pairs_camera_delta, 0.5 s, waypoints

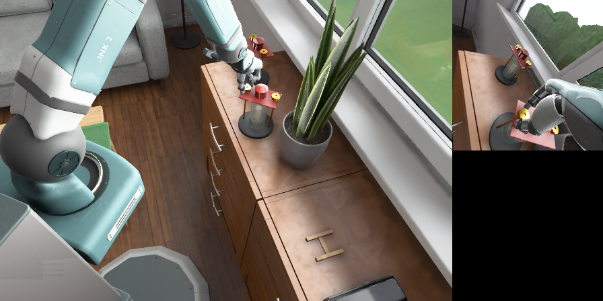R 67 -200 956, -4 60 80, 65 -59 48, 15, tips 17 26 125, 15 68 125, 7 44 70. Base. Camera 810, 3 -59 -80

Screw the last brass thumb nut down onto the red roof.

position x=+0 y=+1 z=+0 rotation rx=+0.0 ry=-0.1 rz=+0.0 grip=-14 thumb thumb_x=-15 thumb_y=+11 thumb_z=-1 index index_x=+14 index_y=-11 index_z=-1 middle middle_x=+0 middle_y=+0 middle_z=-1 | base forward=+0 left=+0 turn_left=+0.0
